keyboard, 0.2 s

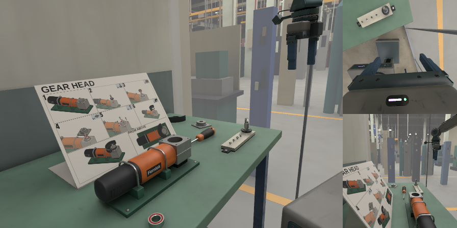R 410 36 673, 6 100 2, 83 -6 56, 110. Base. Camera 313, -1 25 97, 100 6 0

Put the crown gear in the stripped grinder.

> a26 f28 w32 q4 l1
